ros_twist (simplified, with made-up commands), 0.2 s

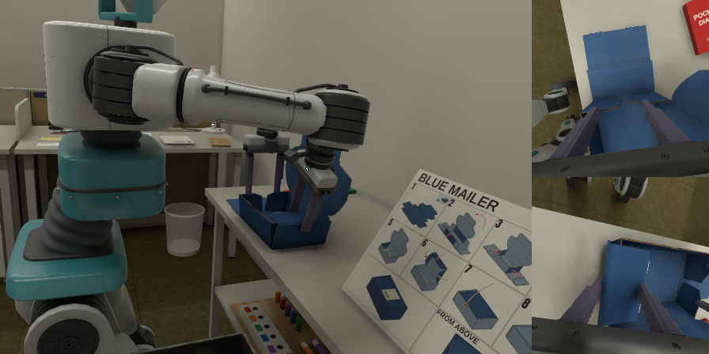R 488 -21 78, 0 32 -95, 0 95 32, 66. L 477 195 85, 0 0 -100, 100 0 0, 82. Base. Camera -11 -870 447, 41 87 -27, 91 -40 8

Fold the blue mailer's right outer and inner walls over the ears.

right_twist: {linear: {x: -0.002, y: 0.043, z: 0.006}, angular: {x: -0.06, y: 0.00, z: 0.00}}
right_gripper: {position: 0.063}
left_twist: {linear: {x: 0.000, y: 0.000, z: 0.000}, angular: {x: 0.00, y: 0.00, z: 0.00}}
left_gripper: {position: 0.082}
cmd_vel: {linear: {x: 0.000, y: 0.000}, angular: {z: 0.00}}
